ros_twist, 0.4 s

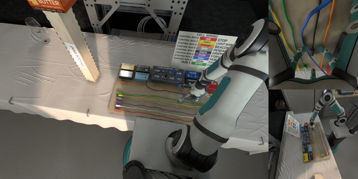R 465 -167 30, 0 -7 -100, 59 -81 6, 156, tips 0 -118 127, 112 -36 129, 13 18 147, -69 95 129, -21 -7 147. Base. Camera 6 197 870, 46 8 -88, 17 -99 0

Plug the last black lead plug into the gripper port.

twist: {linear: {x: -0.014, y: -0.049, z: 0.000}, angular: {x: 0.00, y: 0.00, z: 0.00}}
gripper: {position: 0.156}
thumb: {thumb_x: 0.000, thumb_y: 0.000, thumb_z: 0.000}
index: {index_x: 0.000, index_y: 0.000, index_z: 0.000}
middle: {middle_x: 0.000, middle_y: 0.000, middle_z: 0.000}
ring: {ring_x: 0.000, ring_y: 0.000, ring_z: 0.000}
little: {little_x: -0.001, little_y: 0.003, little_z: 0.001}
cmd_vel: {linear: {x: 0.000, y: 0.000}, angular: {z: 0.000}}
